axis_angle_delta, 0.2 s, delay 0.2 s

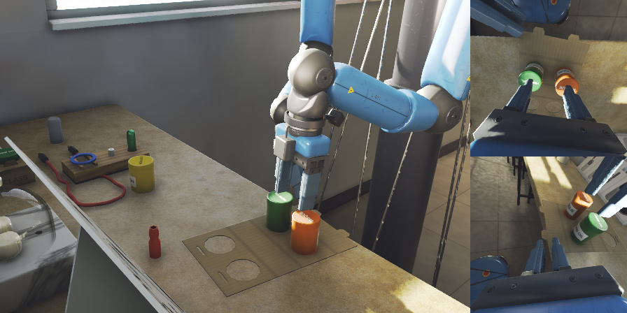R 345 76 24, 37 75 -54, 88 -9 47, 18. L 451 150 92, 6 -1 -100, 9 100 -1, 61. Base. Camera 961 672 499, -53 -74 -42, -82 58 2

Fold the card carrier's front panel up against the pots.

right position: 0.0 0.1 -0.6; rotation: -0.06 -1.00 0.00 7.8
left position: 0.1 0.0 -0.9; rotation: 0.16 0.99 0.00 1.8
base: 0.0 0.0 0.0
